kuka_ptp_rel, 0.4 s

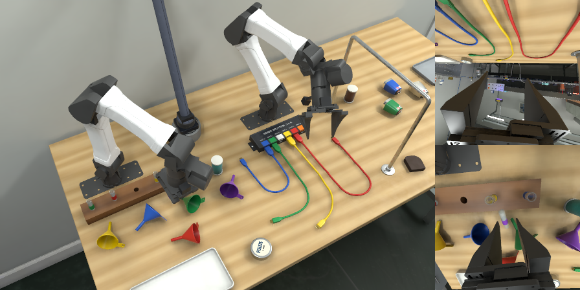R joints 37 2 114 71 85 30, 201 -148 78, -17 -2 -99, -12 99 1, 34. L joints -25 -38 139 40 56 -38, 298 330 123, 71 -29 -64, 42 91 5, 75. Camera 839 -320 1076, -54 29 -79, 47 88 0

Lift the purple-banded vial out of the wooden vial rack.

R: PTP_REL {A1 0.00, A2 -0.65, A3 2.37, A4 -2.18, A5 0.82, A6 -0.08}
